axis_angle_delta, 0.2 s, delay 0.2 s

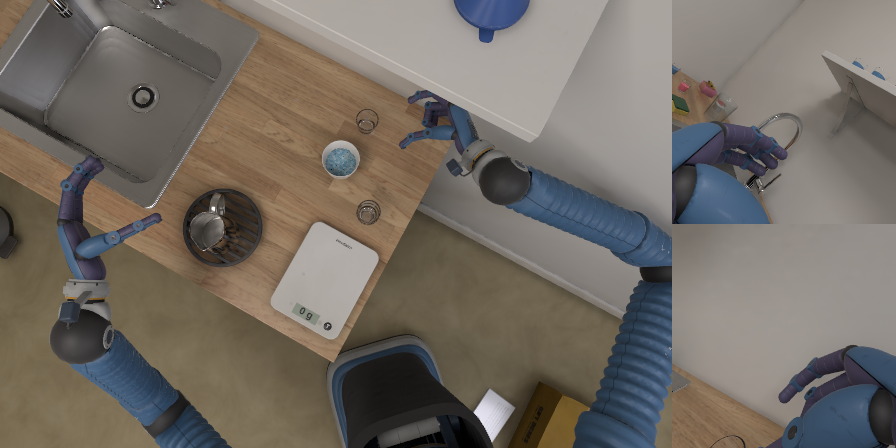R 816 -165 133, 45 67 -60, 88 -44 17, 51, tips 15 -5 142, 15 88 142, 7 34 81, -9 31 71. L 771 357 330, 56 -83 3, -83 -56 -2, 116, tips 15 27 139, 23 -111 142, 6 -111 142, -11 -111 137. Camera 531 71 1039, 13 -3 -99, -28 -96 0

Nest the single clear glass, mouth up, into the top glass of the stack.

right position: 1.6 1.3 -2.8; rotation: -0.92 0.29 0.25 1.5; gripper: 5.1; thumb: 0.0 -0.1 0.0; index: 0.0 0.0 0.0; middle: 0.0 0.0 0.0; ring: 0.0 0.0 0.0
left position: 0.0 0.0 0.0; rotation: -0.29 -0.92 -0.25 0.1
